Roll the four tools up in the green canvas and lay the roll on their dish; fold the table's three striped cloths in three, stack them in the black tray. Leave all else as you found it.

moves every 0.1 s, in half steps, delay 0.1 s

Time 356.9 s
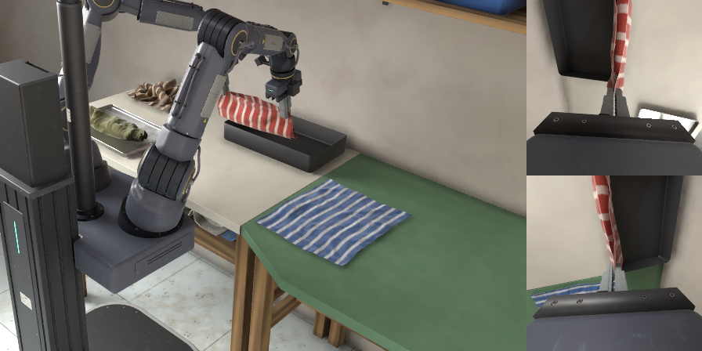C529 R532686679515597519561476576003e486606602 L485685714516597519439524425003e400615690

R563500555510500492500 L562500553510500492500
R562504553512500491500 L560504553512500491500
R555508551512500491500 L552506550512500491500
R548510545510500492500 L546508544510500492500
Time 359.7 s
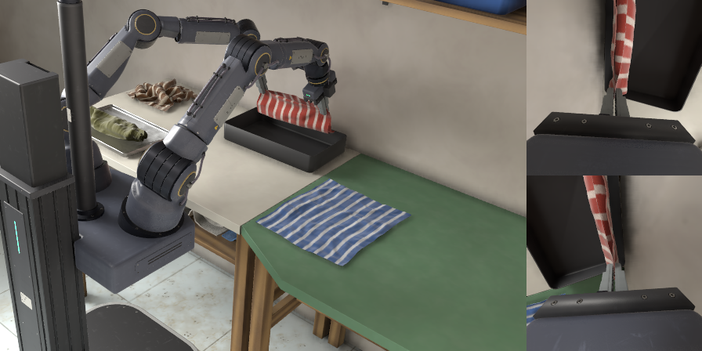C529 R562693707527590533557457570003e500626625 L515693741527590534443543430003e424634695

R513530512 L512530513e511528511
R507534508 L506534509504500499500
R503536503502500499500 L505536507
R502536499 L501536502
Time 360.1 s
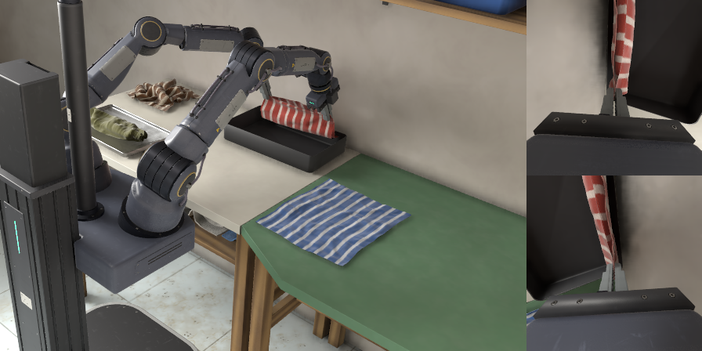C529 R565700710528589535557455569003e502630628 L518700744529589535444545431003e427639697

R496532491498500501500 L495534493498500501500
R488528486494500502500 L485528484495500504500
R482524477493500505500e495500504 L480524478493500505500
R478522472493500505500 L477522475493500505500
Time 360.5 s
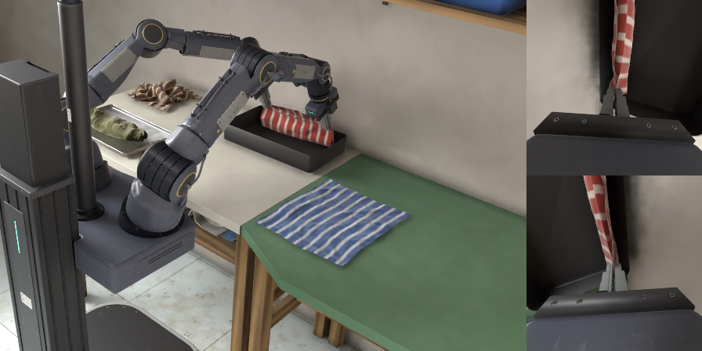C529 R565707708528590534557457570003e503632628 L518707743528590534443544430003e428641698

R475522471493500505500 L476522473493500505500
R479522474493500505500 L477522475494500507500
R481526473491500506500 L479526474492500507500
R481528473492500507500 L479528474492500507500
